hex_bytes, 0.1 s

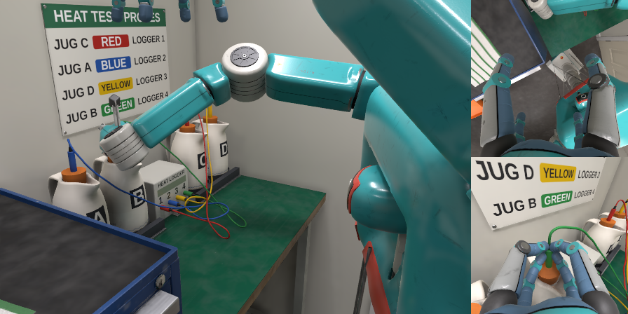R -287 262 861, -37 19 91, 71 69 15, 10, tips 0 -10 122, 9 0 121, 0 13 123, -15 0 123. L -90 -10 531, 0 100 0, 19 0 98, 126, tips 0 73 123, 73 0 123, 0 -73 123, -73 0 123. Base. Camera 532, 0 34 94, 100 0 0

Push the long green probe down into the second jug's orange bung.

7F68067FB800800800FFF80079482C87280084080087583879380083A800800800800800800000800800800800800800800800800800800800800800800
